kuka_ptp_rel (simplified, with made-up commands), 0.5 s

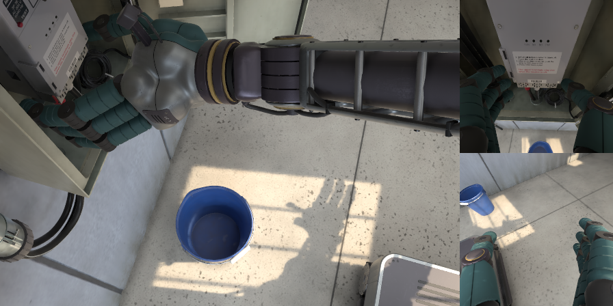R joints 59 93 33 90 -2 15 -27, 615 -63 501, 29 76 -58, 89 -44 -13, 202, tips 0 -119 232, 37 116 235, 0 116 235, -37 116 235. L joints 84 1 15 114 47 -33 49, 198 1046 1242, -3 93 -36, 100 3 0, 129, tips 0 79 232, 37 -88 235, 0 -78 235, -37 -77 235. Torso joints 69. Camera -97 719 1822, 37 10 -92, 28 -96 1

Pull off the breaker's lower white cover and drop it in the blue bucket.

R: PTP_REL {A1 -0.06, A2 -0.06, A3 0.03, A4 -0.04, A5 0.03, A6 0.05, A7 0.05}
L: PTP_REL {A1 -0.01, A2 -0.07, A3 -0.01, A4 0.11, A5 -0.03, A6 -0.02, A7 0.07}
L: GRIP(87.0)
L: SET_thumb({thumb_x 0.0, thumb_y -30.6, thumb_z 0.1})
L: SET_middle({middle_x 0.0, middle_y 23.6, middle_z 0.0})
